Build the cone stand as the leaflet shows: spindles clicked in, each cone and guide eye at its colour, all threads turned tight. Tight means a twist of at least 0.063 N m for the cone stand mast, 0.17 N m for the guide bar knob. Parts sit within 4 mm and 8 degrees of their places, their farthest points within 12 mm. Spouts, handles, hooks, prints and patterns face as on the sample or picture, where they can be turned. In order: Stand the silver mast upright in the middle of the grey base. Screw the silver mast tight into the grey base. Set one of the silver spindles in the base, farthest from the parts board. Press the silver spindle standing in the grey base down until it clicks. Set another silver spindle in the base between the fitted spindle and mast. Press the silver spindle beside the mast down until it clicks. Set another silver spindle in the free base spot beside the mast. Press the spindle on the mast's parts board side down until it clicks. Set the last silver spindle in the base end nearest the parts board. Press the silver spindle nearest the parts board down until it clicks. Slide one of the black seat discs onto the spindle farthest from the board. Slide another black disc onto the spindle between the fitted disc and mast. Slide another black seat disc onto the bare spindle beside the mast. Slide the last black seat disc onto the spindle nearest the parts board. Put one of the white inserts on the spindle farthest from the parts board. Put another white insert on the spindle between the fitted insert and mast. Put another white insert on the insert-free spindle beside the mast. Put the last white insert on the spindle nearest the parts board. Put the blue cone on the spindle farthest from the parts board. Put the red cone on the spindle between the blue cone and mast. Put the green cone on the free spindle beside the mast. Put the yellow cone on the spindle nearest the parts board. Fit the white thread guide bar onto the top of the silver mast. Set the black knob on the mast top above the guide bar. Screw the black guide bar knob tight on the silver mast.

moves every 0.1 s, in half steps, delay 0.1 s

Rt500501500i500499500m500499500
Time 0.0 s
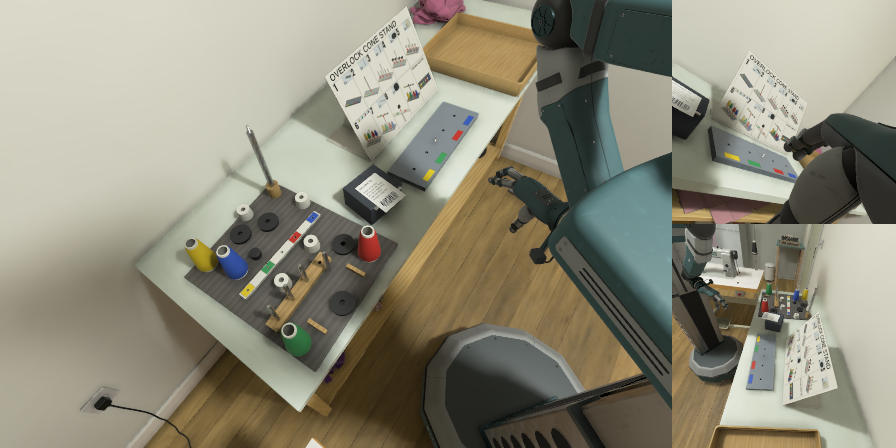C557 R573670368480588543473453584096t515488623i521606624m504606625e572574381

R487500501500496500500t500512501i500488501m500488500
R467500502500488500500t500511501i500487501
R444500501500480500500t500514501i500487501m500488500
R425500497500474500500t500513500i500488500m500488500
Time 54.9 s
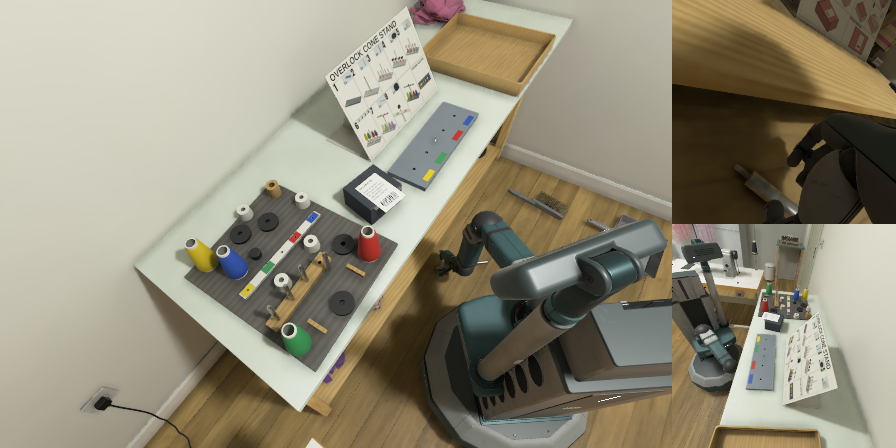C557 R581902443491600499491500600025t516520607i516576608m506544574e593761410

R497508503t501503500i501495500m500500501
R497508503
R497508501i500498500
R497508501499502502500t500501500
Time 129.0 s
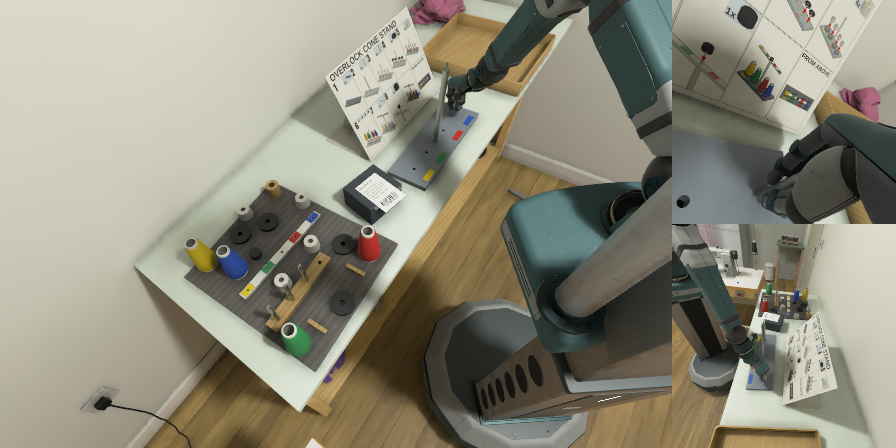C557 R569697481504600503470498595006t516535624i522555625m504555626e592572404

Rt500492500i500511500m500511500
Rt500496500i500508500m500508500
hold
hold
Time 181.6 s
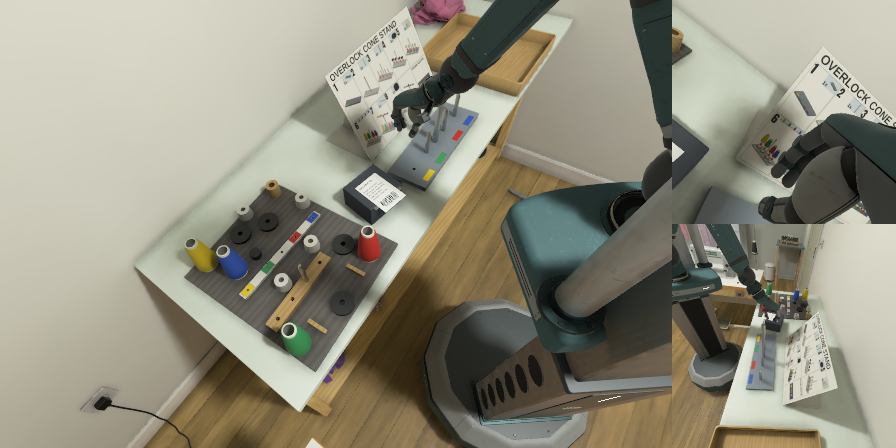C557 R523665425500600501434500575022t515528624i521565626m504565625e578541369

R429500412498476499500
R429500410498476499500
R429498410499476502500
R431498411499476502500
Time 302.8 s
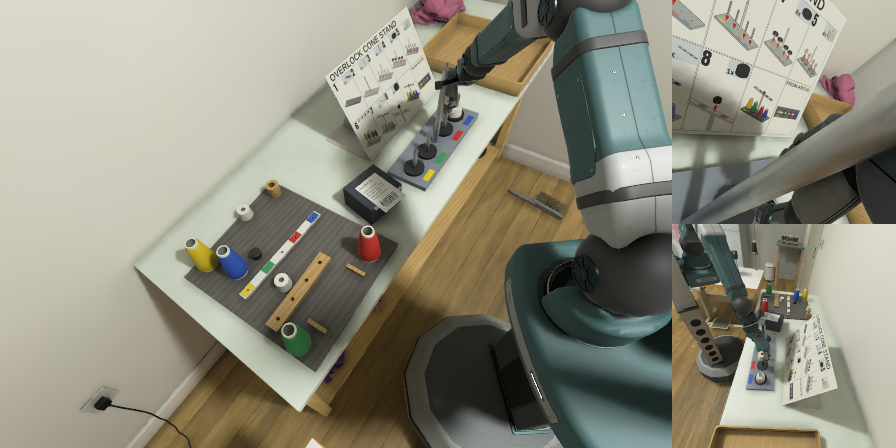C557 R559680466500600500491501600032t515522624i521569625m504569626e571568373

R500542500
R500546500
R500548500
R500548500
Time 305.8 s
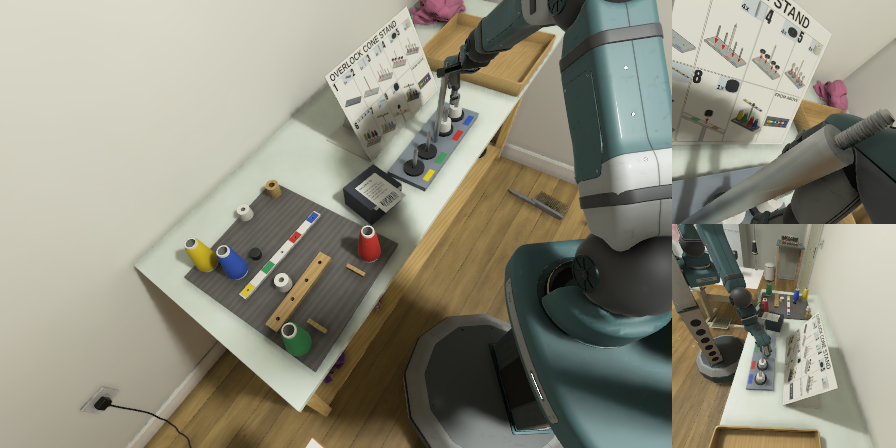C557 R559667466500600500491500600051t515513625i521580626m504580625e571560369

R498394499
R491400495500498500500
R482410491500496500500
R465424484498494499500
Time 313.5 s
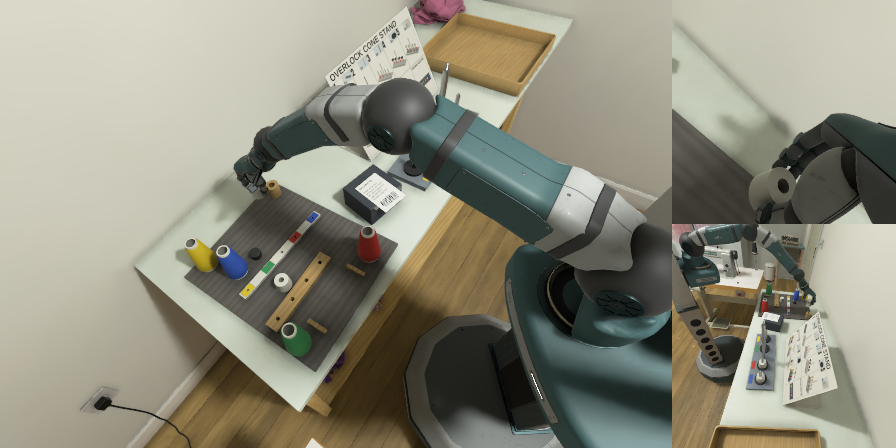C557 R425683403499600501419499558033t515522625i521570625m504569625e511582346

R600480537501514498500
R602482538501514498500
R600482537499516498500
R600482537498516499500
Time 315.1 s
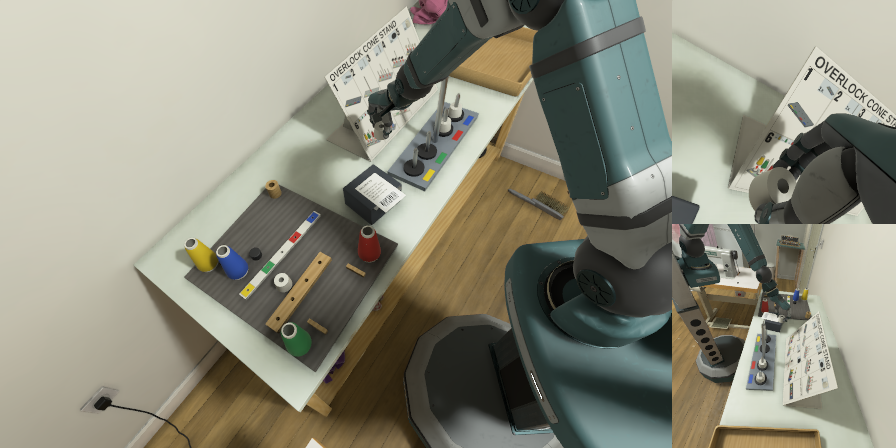C557 R511666433500600501458500591032t515522625i521569625m504569625e552549354

R602494536500520500500
R595506534501518498500
R585520529501516498500
R567534522500512500500
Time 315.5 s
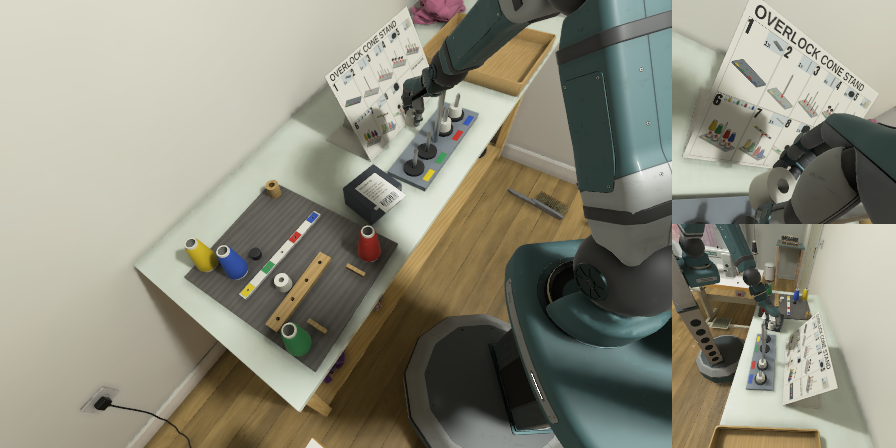C557 R532665440500600500472500596032t515522625i521569625m504569625e560548356

R545542516500508500500
R525544509500504500500
R514540504500502500500
R506522502
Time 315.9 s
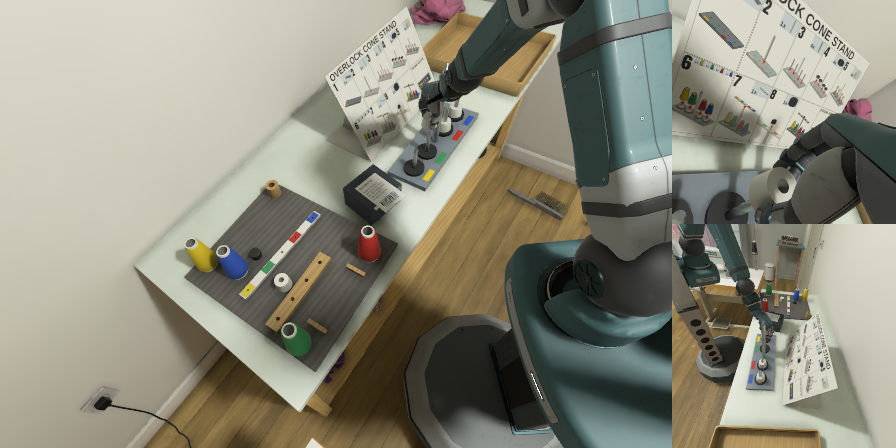C557 R542674444500600500479500598032t515522625i521569625m504569625e564553361

hold
hold
R500504500500502500500
R500508500498504501500
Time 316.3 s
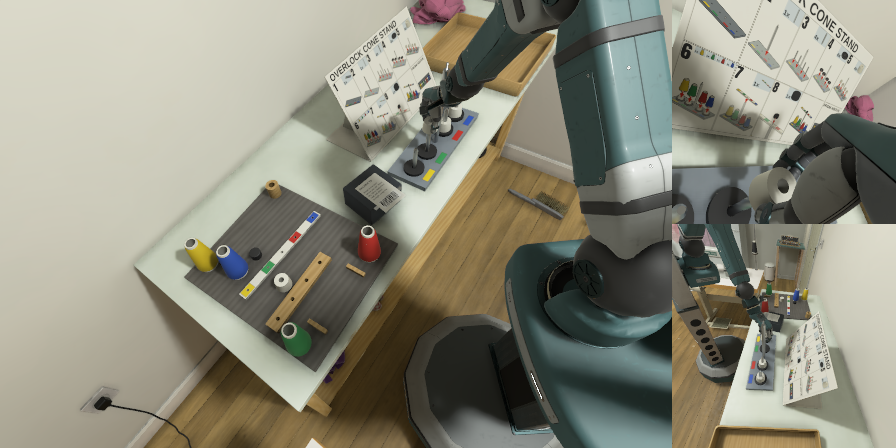C557 R543676444500600500480500598032t515522625i521569625m504569625e564555363

R500512500498504501500
R500516500
R500522500
R500530500
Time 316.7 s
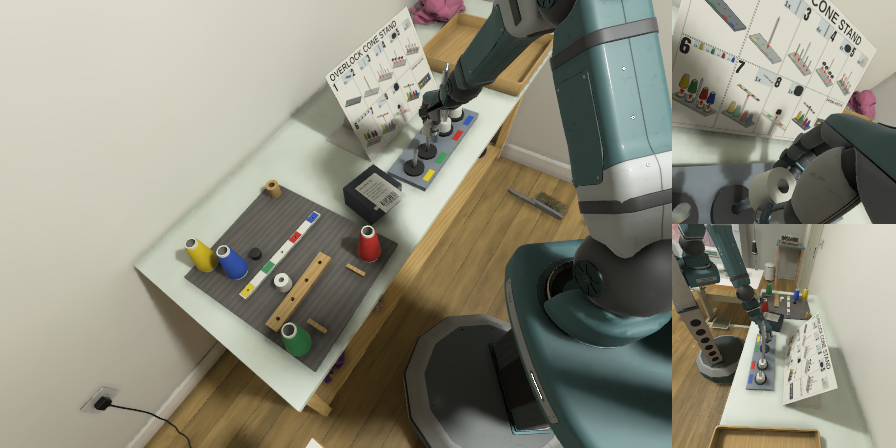C557 R543680444499600499482501598032t515522625i521569625m504569625e563556364

R500540500
R498548499
R498554499
R500552500t499506498i500495499m500499500
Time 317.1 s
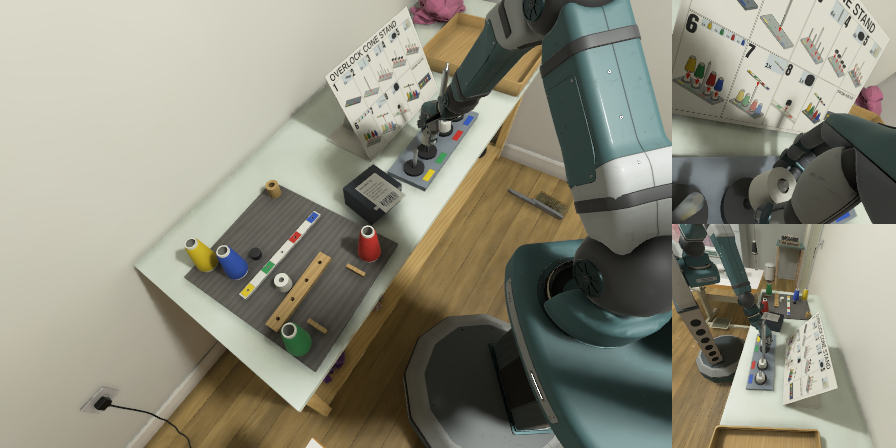C557 R543689444499600498481501598032t515522625i521569625m504569625e563562368

R500542500
R500530500t500505499i500496499
R500516500t501502500i500499500m500499500
Rt501499501i500501500m500501500
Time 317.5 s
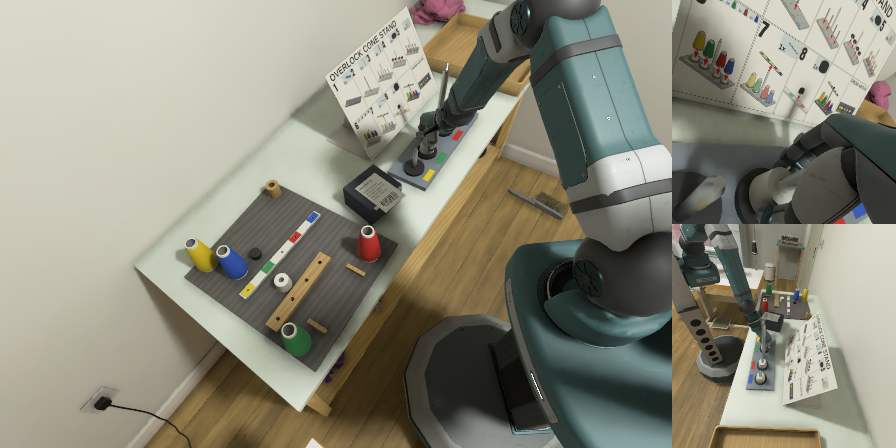C557 R543697444499600499481501598033t514521624i521569625m504569625e562569372

Rt501497501i500504500m500503500
Rt500495500i500506500m500506500
Rt500492500i500510500m500510500
Rt500494499i500507500
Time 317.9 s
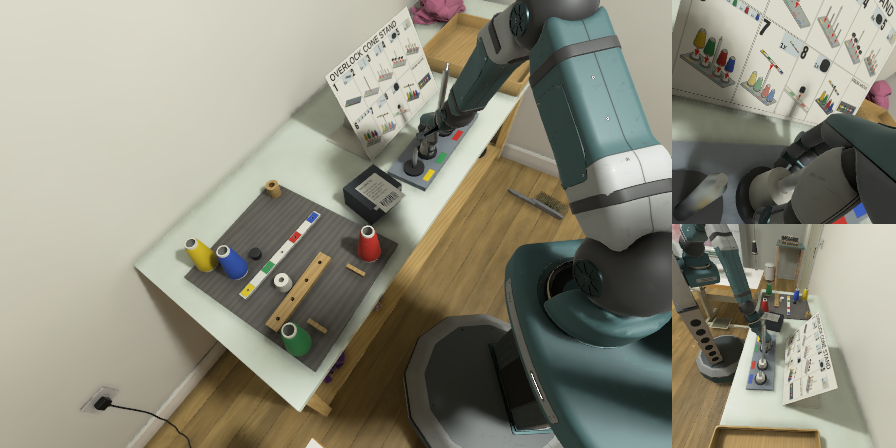C557 R543698444499600499482501598041t515517625i521574625m504573625e562569373

Rt500497500
hold
hold
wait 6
R500480500
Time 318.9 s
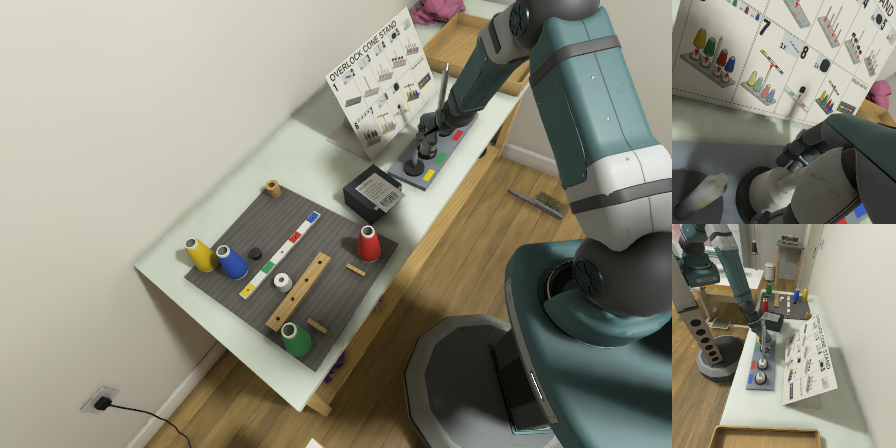C557 R543697444499600499482501598052t515513625i521580625m504580625e562569373

R500456500
R501432498
R499418498t500502500
R493416494t501506500i500497500m501498500
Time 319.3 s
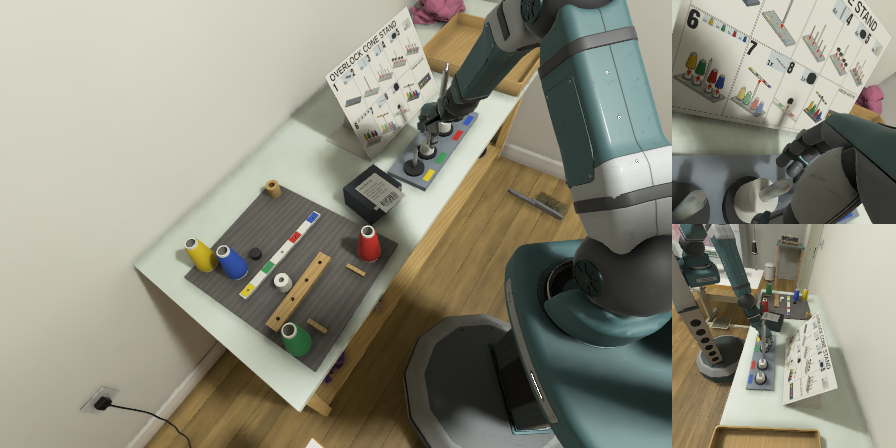C557 R543687444499600499482501598052t515513625i521580625m504580625e562563369

R487426486500498500500t500503500m500497500
R474440474500494500500t500504499m500498500
R458454458498490499500t500500499m500498500
R441468441498486499500t500499500
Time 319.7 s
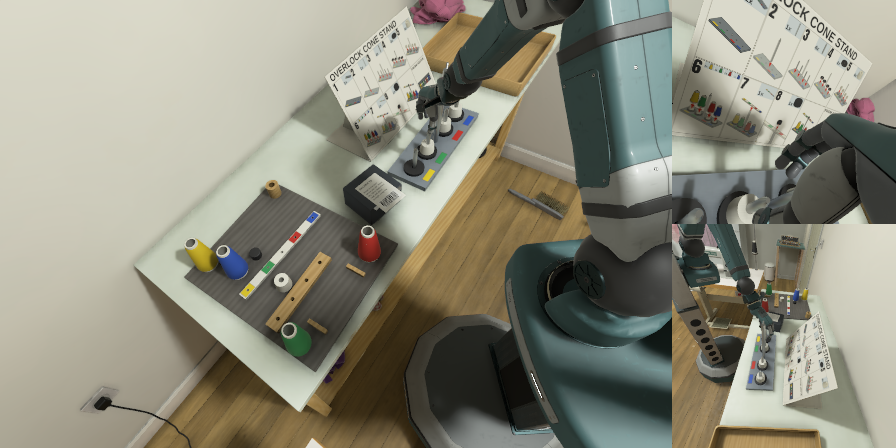C557 R539672440499600499478501598044t515518624i521577625m504578625e563551360

R428482429500482500500
R421494423500480500500
R419504423500478500500
R420508421500478500500
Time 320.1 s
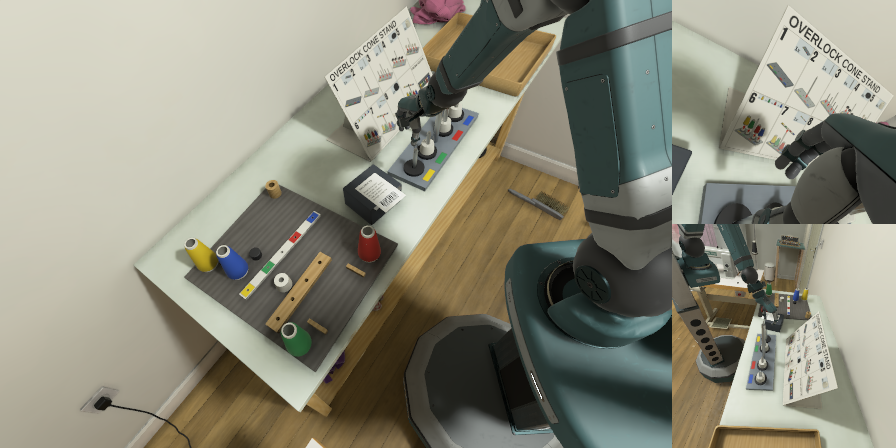C557 R524668424499600499465501594045t515516625i521577625m504577625e558545351

R420510421500478500500
R418510420500476500500
R418510420500476500500
R418512420500476500500
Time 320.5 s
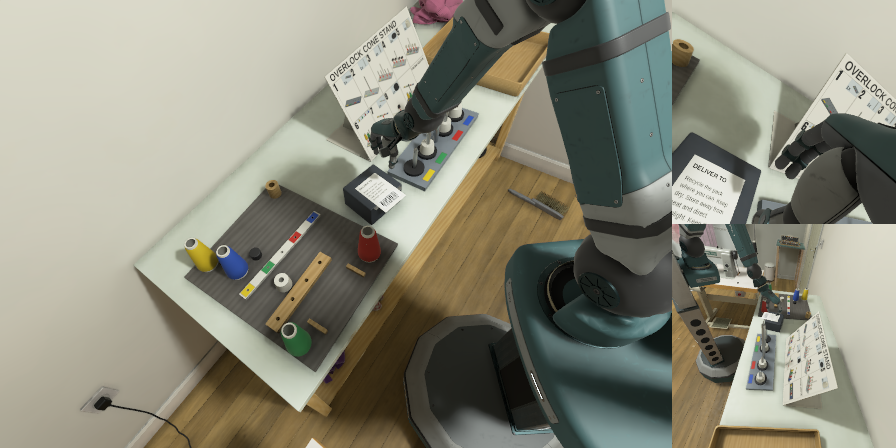C557 R507670407500600500449500586045t515516625i521577625m504577625e550543346

R418512420500476500500
R418510418500476500500
R418510418500474500500
R418510418500474500500
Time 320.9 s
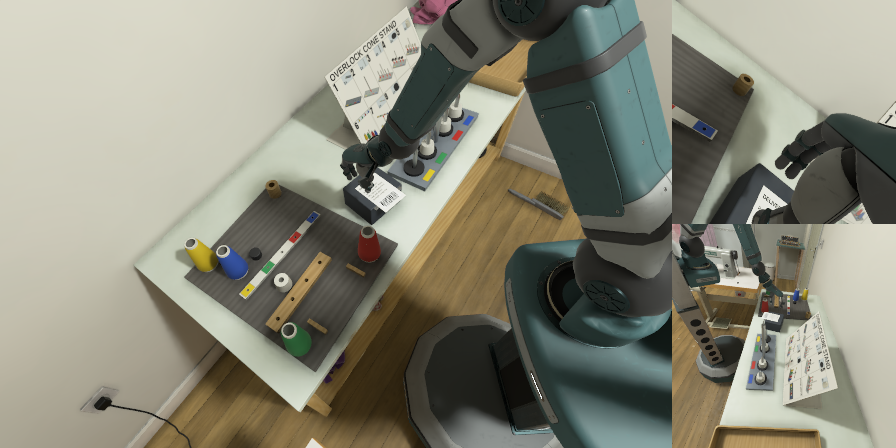C557 R491673391500600500434500575045t515516625i521577625m504577625e542543340

R416510418500476500500
R418510418499476502500
R418510418500476500500
R418510418500476500500
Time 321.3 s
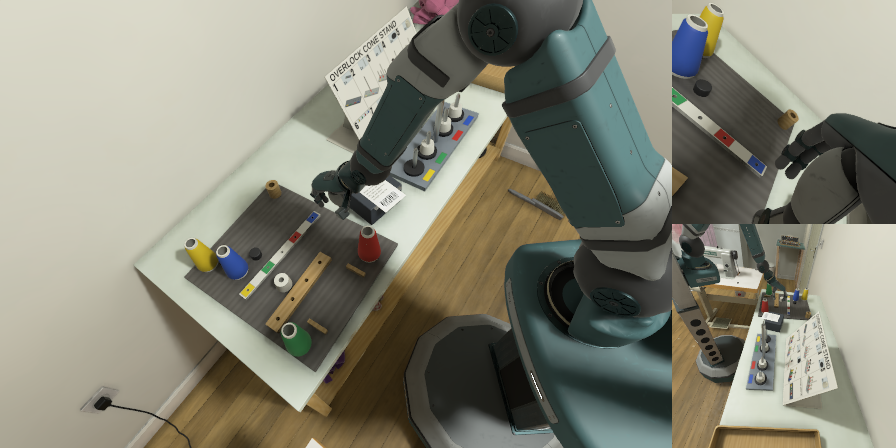C557 R474675374500600500421500561045t515516625i521577625m504577625e533545334

R419512416500476500500
R421514417499476502500
R422518419499478502500
R426528422500480500500
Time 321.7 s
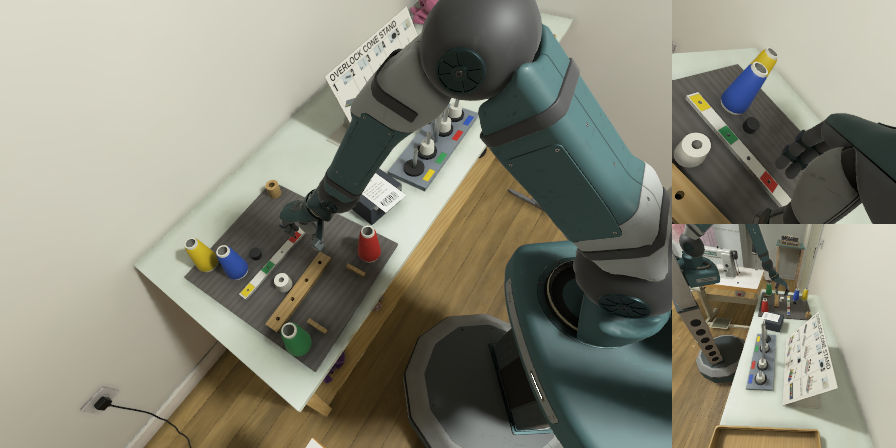C557 R457678357500600500411500546045t515516625i521577625m504577625e524548327

R430540428500480500500
R443550441499484502500
R460554456499490502500
R476550473499494502500
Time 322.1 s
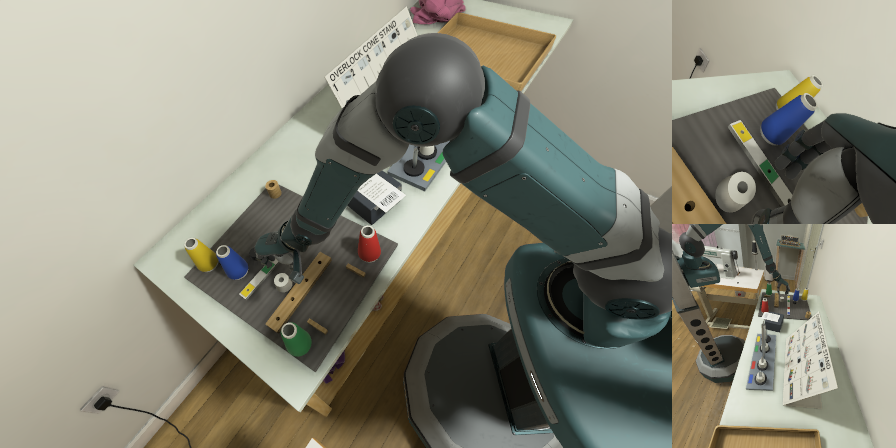C557 R443687343500600500406500534045t515516625i521577625m504577625e514557322

R489542489
R497524495
R499508498
hold
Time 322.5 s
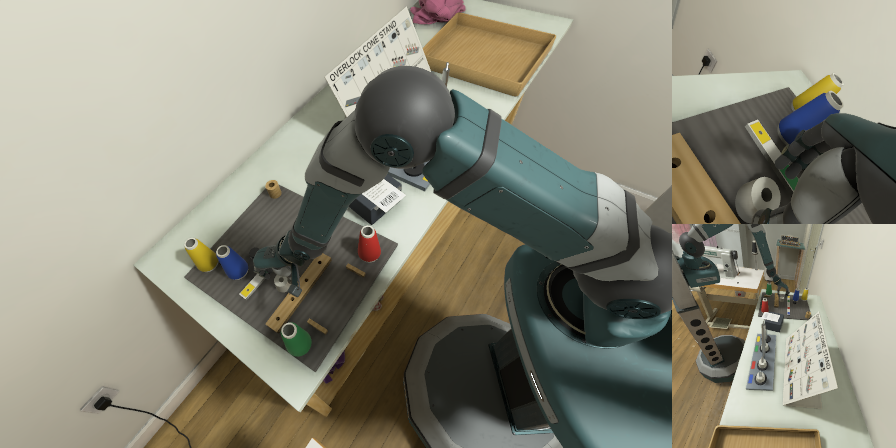C557 R441695341500600500405500532045t515516625i521577625m504577625e509564322

hold
R502510501
R502522501
R502526501
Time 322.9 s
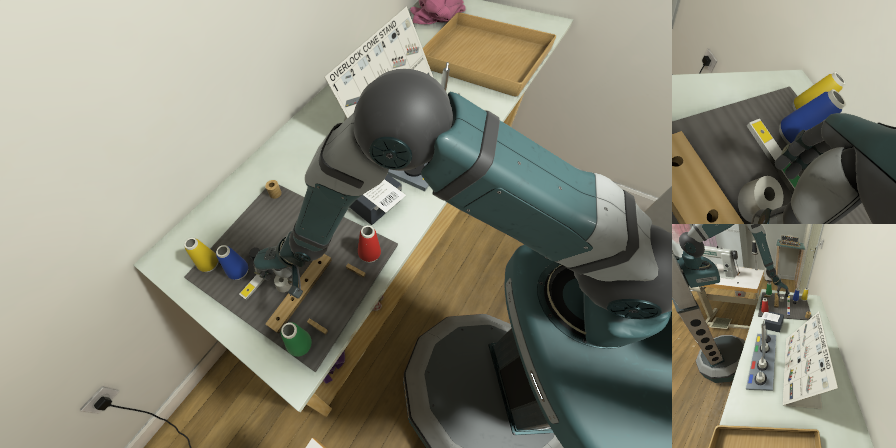C557 R441696341500600500405500532045t515516625i521577625m504577625e508565322

R500524500
R500514500
hold
Rt500505500i500495500m500495500
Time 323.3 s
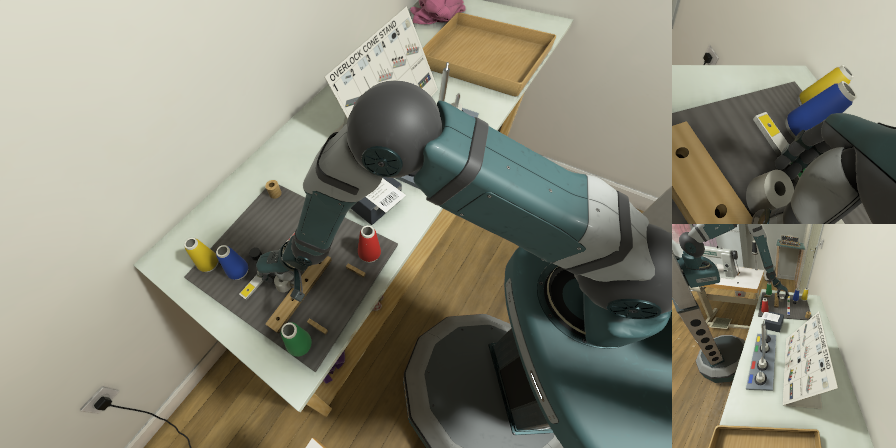C557 R441700341500600500405500532046t515516625i521577625m504577625e506568323

hold
Rt500505500i500495500m500495500
Rt500505500i500495500m500495500
Rt500505500i500495500m500495500
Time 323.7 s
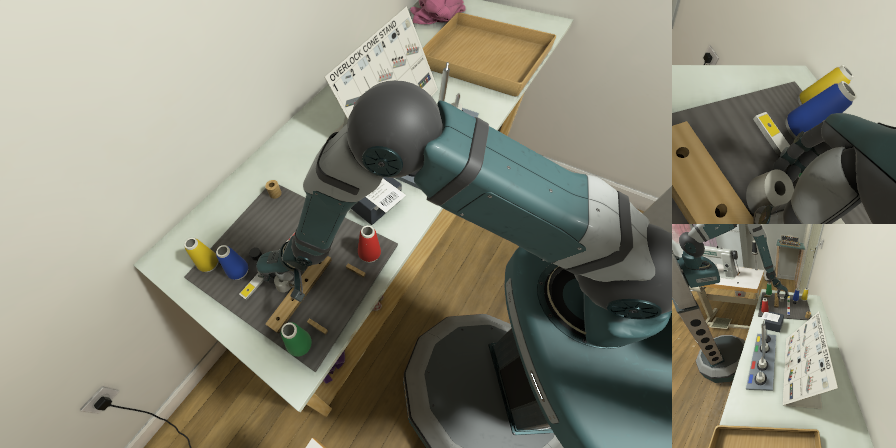C557 R441700341500600500405500532037t515520625i521572625m504572625e506568323

Rt500505500i500495500m500495500
Rt500501500i500499500m500498500
Rt500505499i500498499
Rt501507498i500497499m500499499
Rt501508498i500496499m500498499
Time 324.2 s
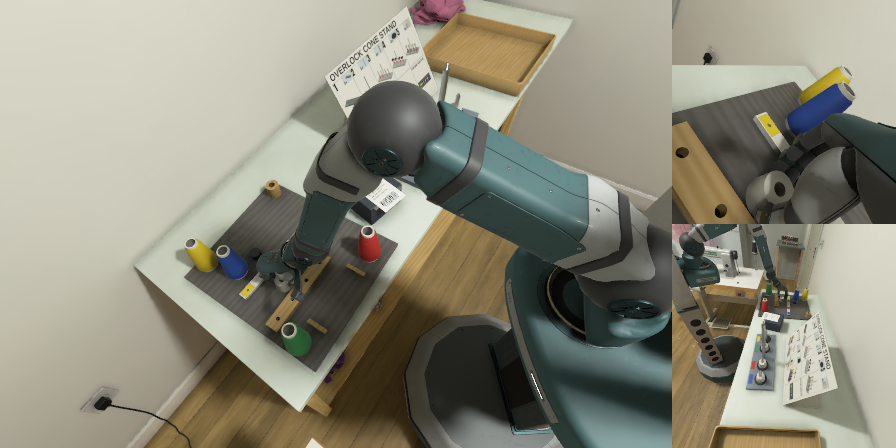C557 R441700341500600500405500532031t515522625i521568625m504568626e506568323

Rm500497499
hold
Rt500506499
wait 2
R501482502
R505462505
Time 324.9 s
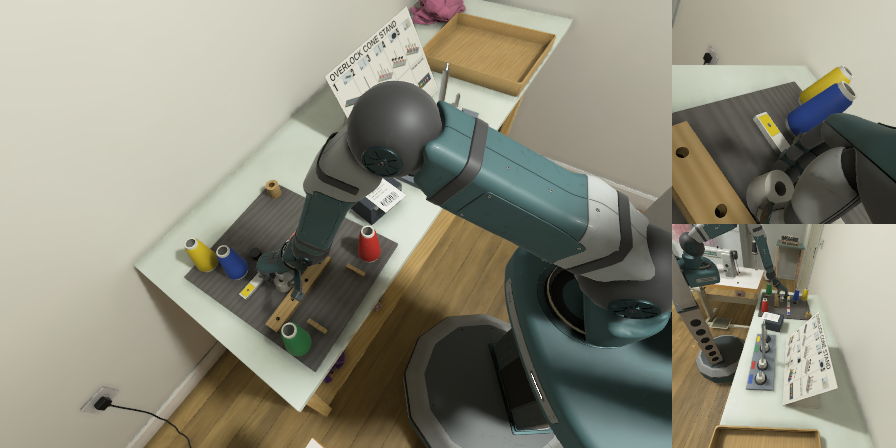C557 R441700341500600500405500532030t515523624i521568625m504568625e506568323

R513446512500504500500
R527440524500506500500
R541440540501510498500
R556444554501514498500
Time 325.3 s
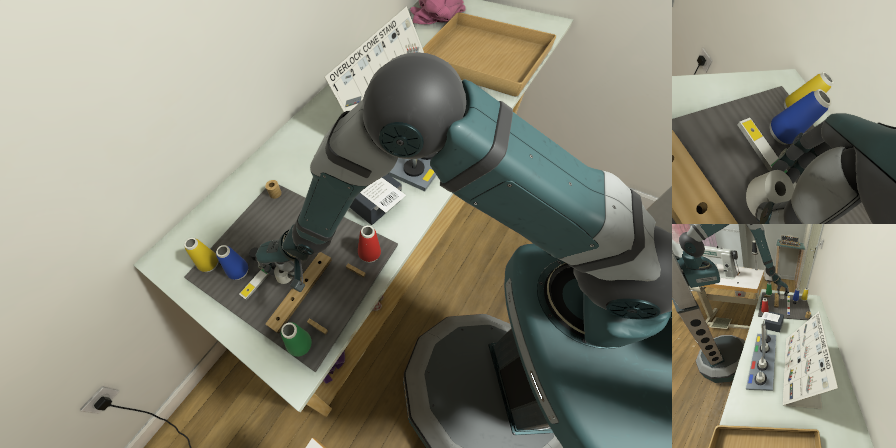C557 R444690344499600500406499534030t515523624i521568625m504568625e512560323

R566456563500518500500
R571466569500520500500
R572472571501520498500
R574476573501522498500
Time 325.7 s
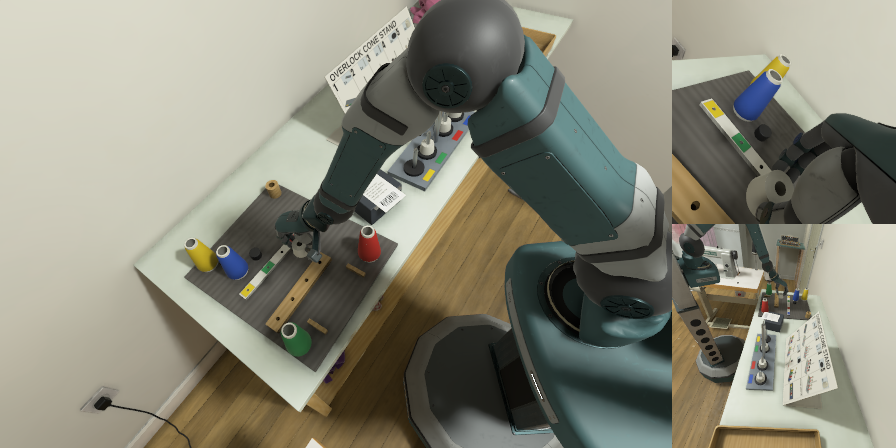C557 R458680356499600500411499546030t515523624i521568625m504568625e523550327

R575480574500522500500
R575482574500522500500
R575480576501522498500
R575480576501524498500
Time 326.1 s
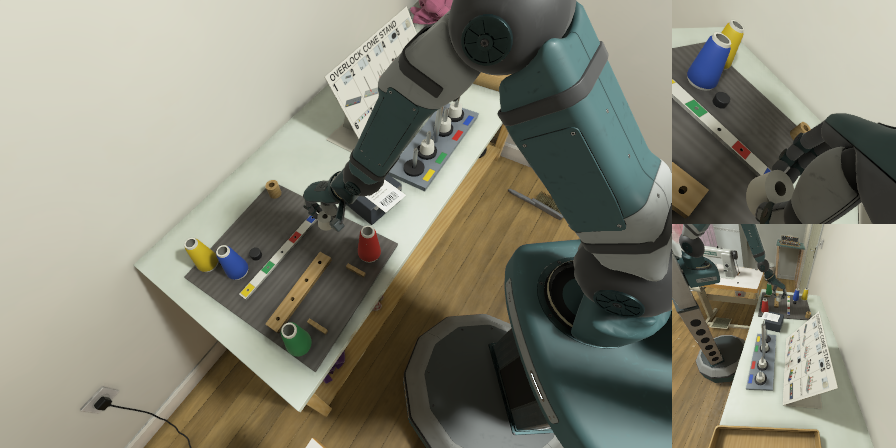C557 R473675371499600500420499560030t515523624i521568625m504568625e532545332

R575480574500524500500
R575480574500524500500
R577480574501522498500
R577480574501522498500
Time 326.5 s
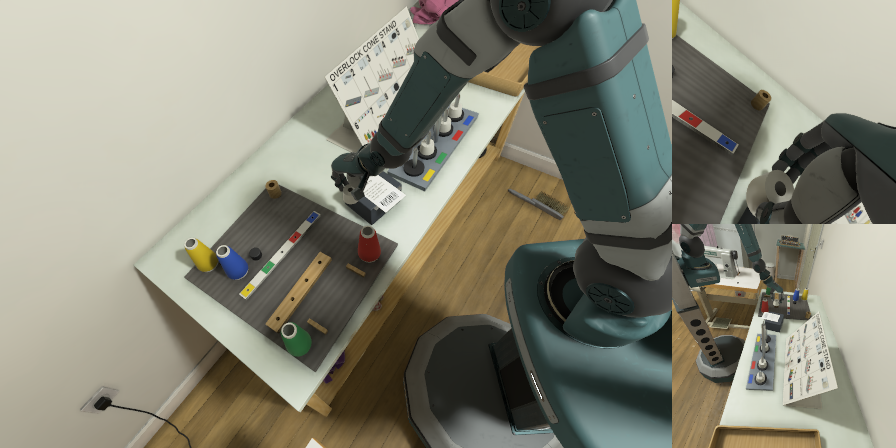C557 R489671387500600500432500573030t515523624i521568625m504568625e542541336

R577480574500524500500
R575480574502524501500
R577480574502522499500
R577482574501522498500
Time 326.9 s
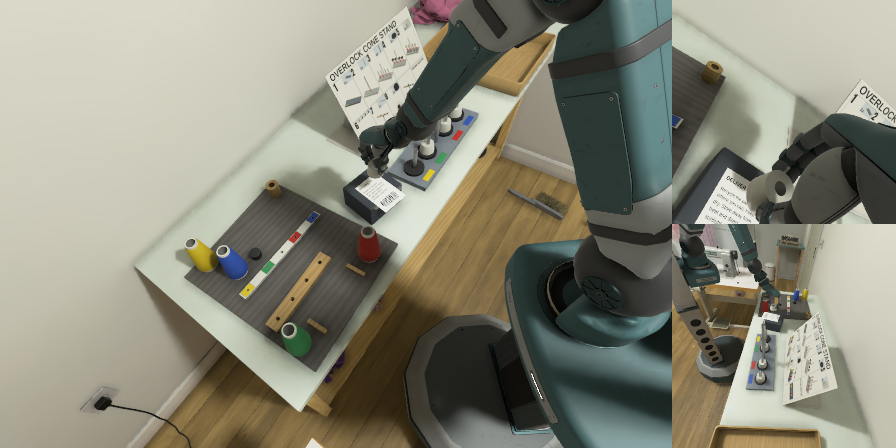C557 R505666402499600500446500584030t515523624i521568625m504568625e550540340

R578488573500522500500
R576494572500520500500
R571506567501518498500
R564520556502516499500
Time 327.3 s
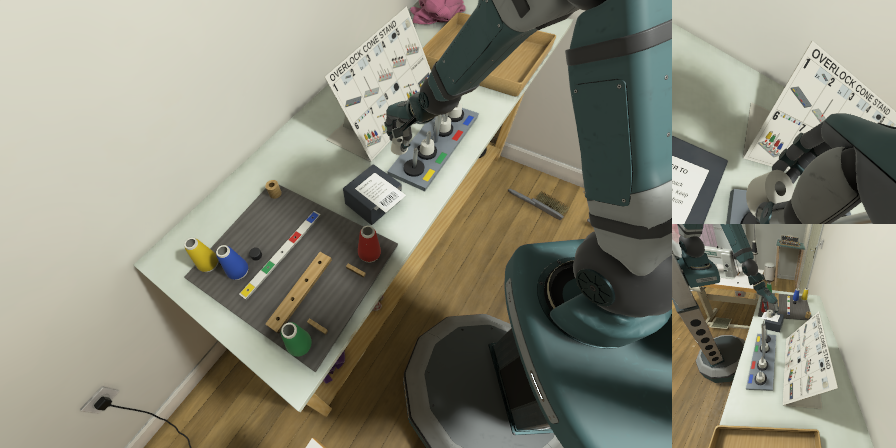C557 R521663418500600500460500592030t515523624i521568625m504568625e557540345

R549534542502512501500
R532542529500508500500
R518542517
R511536507
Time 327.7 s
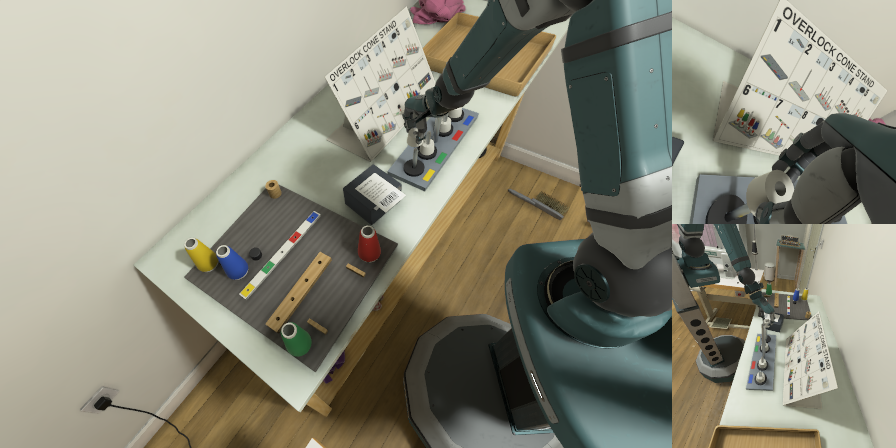C557 R531670427500600500469500595030t515523624i521568625m504568625e559546353

R506520502502500501500
hold
R500500500
R500500500500500500500
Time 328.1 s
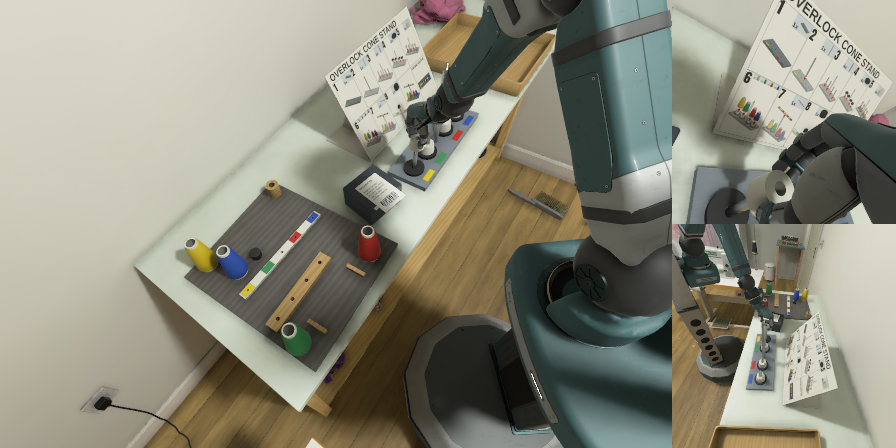C557 R532675428500600501469499595030t515523624i521568625m504568625e559549356

hold
R498506499
R498512499502498499500
R498516499
R499520498
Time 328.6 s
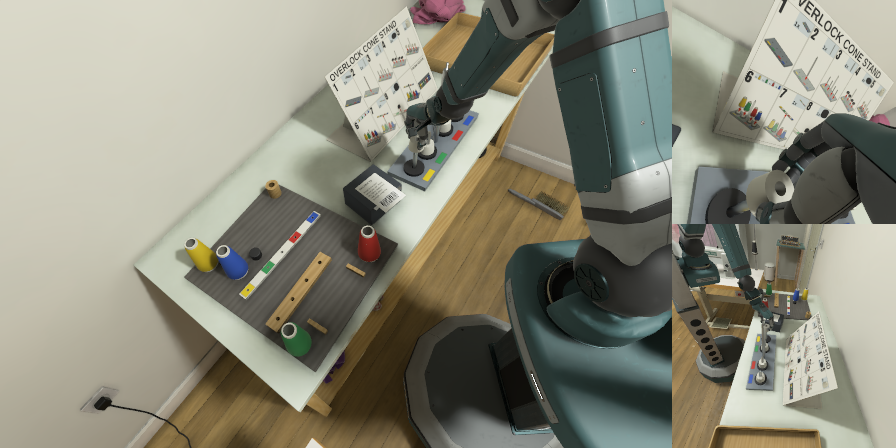C557 R532676428500600501469499595030t515523624i521568625m504568625e558549357

R500526500
R500534500
R500542500
R500548500
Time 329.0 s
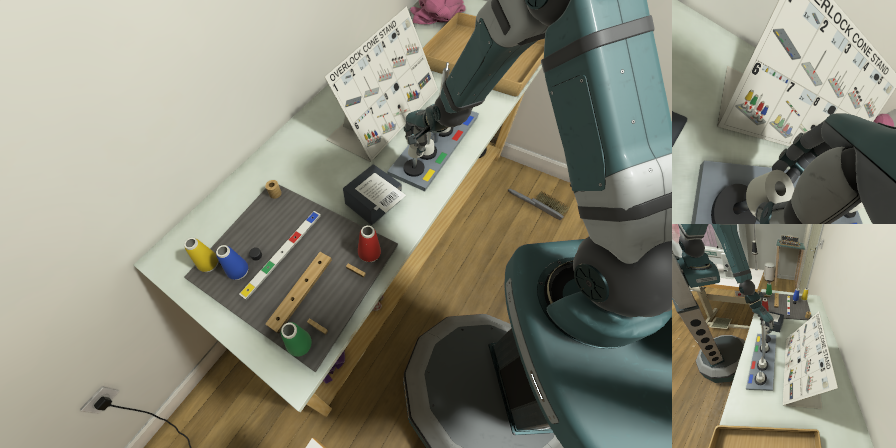C557 R532682428501600501468499595030t515523624i521568625m504568625e557553360

R500548500
R500544500
R500536500502500501500
R501528498t499504499
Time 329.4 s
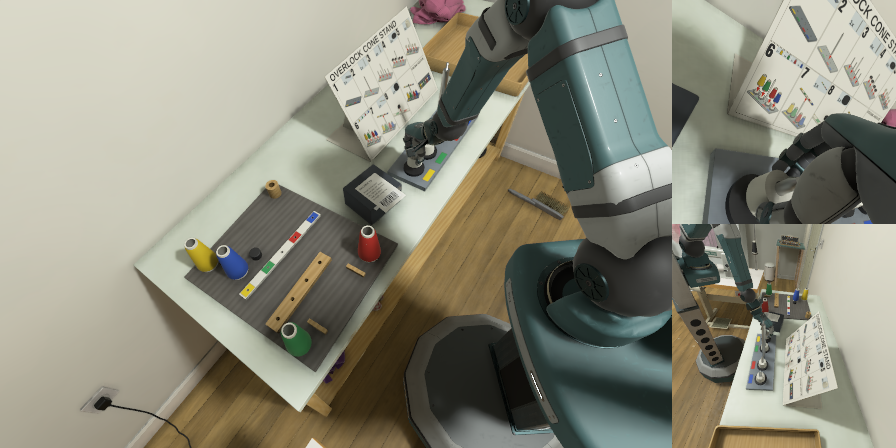C557 R532692428501600501468499595030t515523624i521568625m504568625e556560365

R501514498t500501500i500499500m500499500
Rt500499500i500501500m500501500
Rt501497500i500504500m500504500
Rt500495500i500506500m500506500
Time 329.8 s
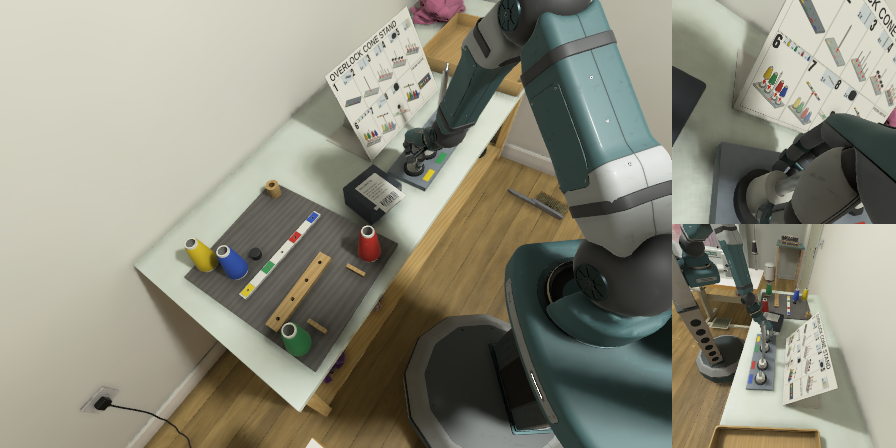C557 R532696428500600502468498595032t515522624i521569625m504569626e555563367

Rt500491500i500510500m500511500
Rt500494500
R500500500m500505500
hold
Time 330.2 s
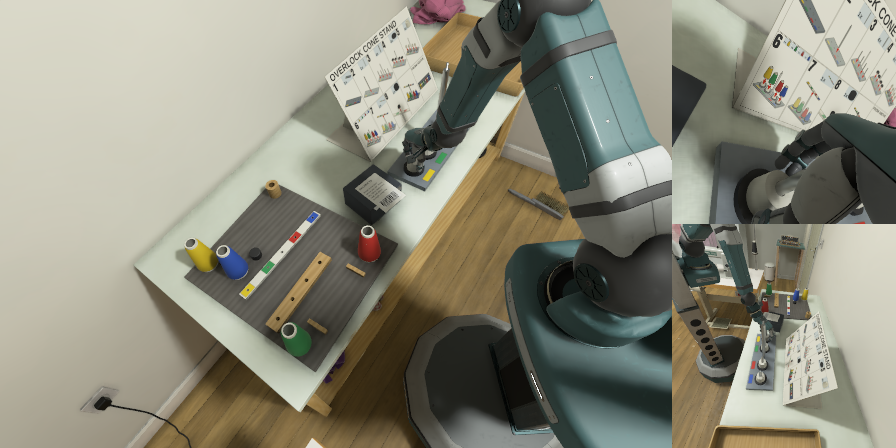C557 R532696428500600502468498595049t515514624i521578625m504579626e555563367

hold
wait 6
R500480500
R500458500
R500434500
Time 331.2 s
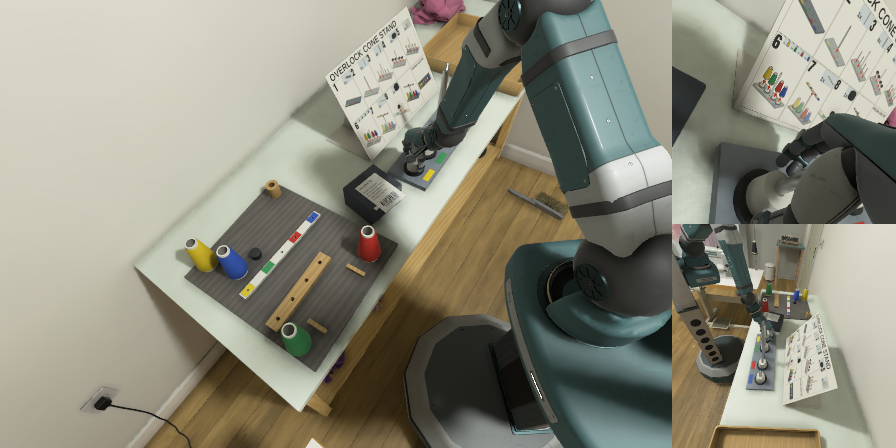C557 R532695428500600502468498595051t515514624i521580625m504580626e555562366

R498418499t500501500
R491418494498498499500
R480426489498494499500
R463438478501488498500
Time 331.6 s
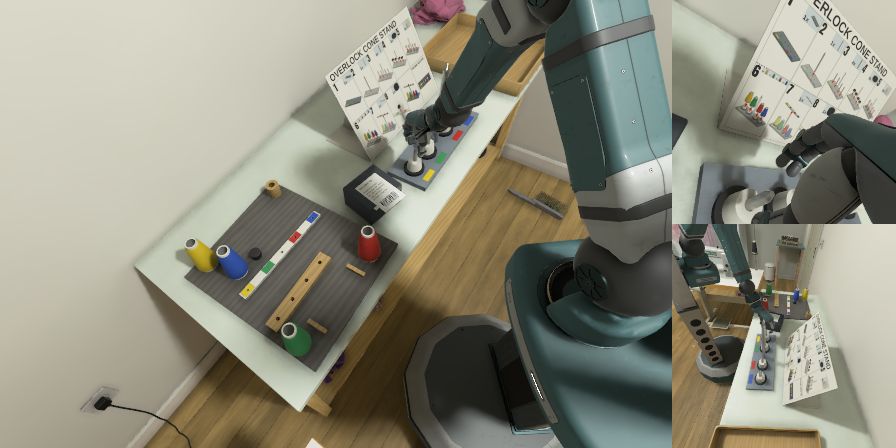C557 R531681428500600502468498595050t515514624i521580625m504580626e558551358

R443448464501482496500
R425460455501476496500
R413472446503472497500
R407482444503470497500
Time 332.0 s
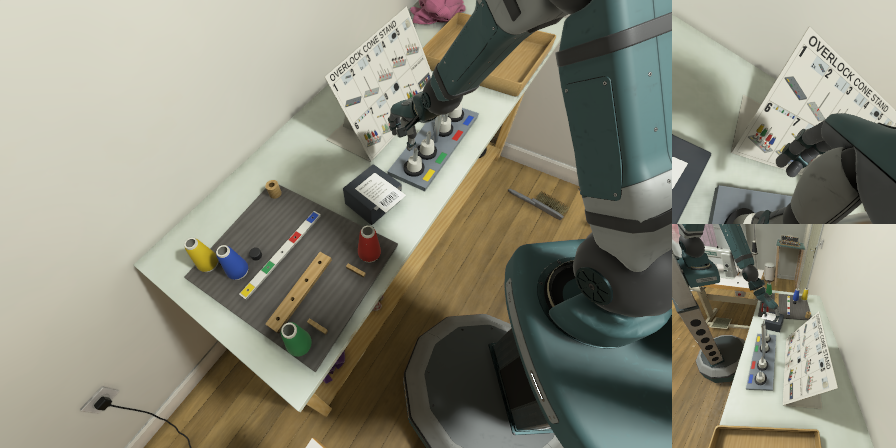C557 R520667421502600503456499590050t515515624i521580625m504580626e555543348

R404488441501470496500
R402494439501470496500
R404496439503470497500
R404496439503470497500
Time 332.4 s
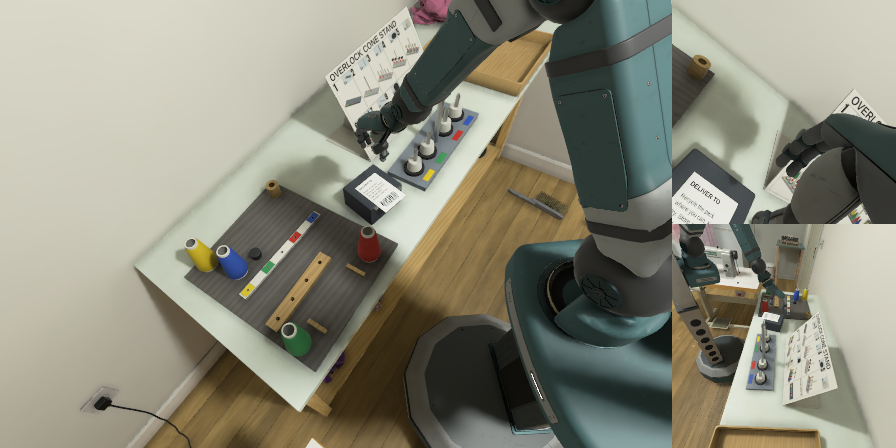C557 R500664409505600506437499578050t515515624i521580625m504580626e548541342

R402494439502470499500
R402494439504470499500
R402496439502472499500
R404496439503472497500
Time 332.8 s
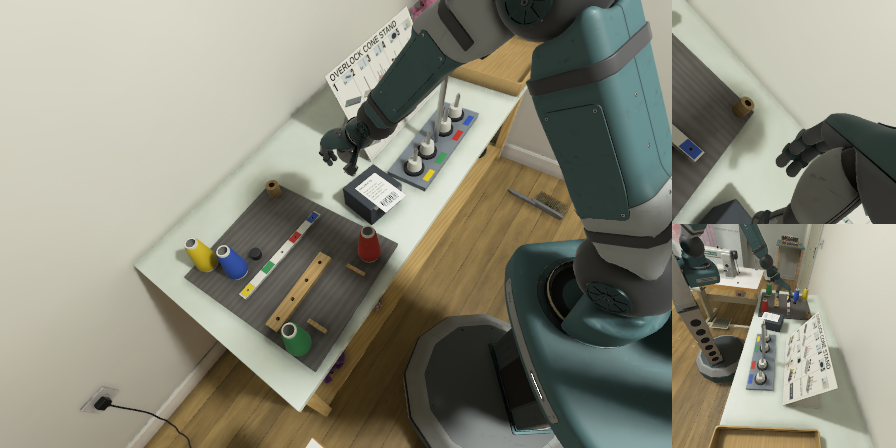C557 R480663396506599510421498561050t515515624i521580625m504580626e541542337

R405496437503472497500
R405496437504472499500
R405496437504474499500
R407496438504474499500
